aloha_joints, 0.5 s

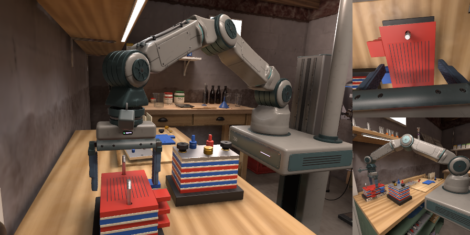R joints -19 58 19 59 -18 64 -54, 653 315 970, 1 0 -100, 100 3 1, 110. Torso joints 591. Base. Camera 680 756 1180, -28 -95 -17, -96 27 4
[-0.333, 1.019, 0.333, 1.036, -0.316, 1.125, -0.946, 1.00, 0.591, 0.000, 0.000, 0.000]

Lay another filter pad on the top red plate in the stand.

[-0.184, 0.889, 0.343, 1.235, -0.305, 1.061, -1.040, 1.00, 0.591, 0.000, 0.000, 0.000]
